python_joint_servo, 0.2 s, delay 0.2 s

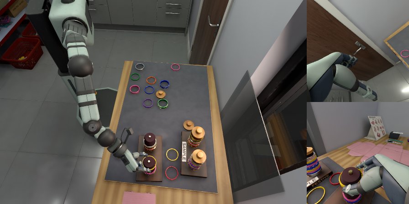R joints 144 68 -63 60 -36 8 45, 328 -816 130, 75 1 -66, 2 -100 1, 37, tips 13 5 105, 12 71 108, 5 38 52, -9 36 47. L joints 153 3 64 78 72 -31 -16, 499 8 432, 0 0 -100, -100 0 0, 81, tips 13 10 103, 18 -89 104, 3 -89 105, -11 -90 102. Torso joints 762. Base. Camera 312 -1023 893, 11 55 -83, 98 -18 1
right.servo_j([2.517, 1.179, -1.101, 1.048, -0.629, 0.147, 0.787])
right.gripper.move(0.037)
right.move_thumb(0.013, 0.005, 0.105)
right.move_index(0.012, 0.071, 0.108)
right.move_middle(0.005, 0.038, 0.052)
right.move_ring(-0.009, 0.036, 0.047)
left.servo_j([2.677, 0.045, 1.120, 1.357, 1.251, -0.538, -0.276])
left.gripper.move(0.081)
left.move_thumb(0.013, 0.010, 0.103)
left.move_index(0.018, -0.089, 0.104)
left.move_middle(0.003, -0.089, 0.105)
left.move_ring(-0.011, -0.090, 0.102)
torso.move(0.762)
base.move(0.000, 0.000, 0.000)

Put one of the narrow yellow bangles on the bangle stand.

right.servo_j([2.395, 1.327, -0.844, 0.956, -0.555, 0.125, 0.657])
right.gripper.move(0.022)
right.move_thumb(0.013, 0.011, 0.105)
right.move_index(0.013, 0.070, 0.107)
left.servo_j([2.677, 0.045, 1.120, 1.357, 1.250, -0.538, -0.276])
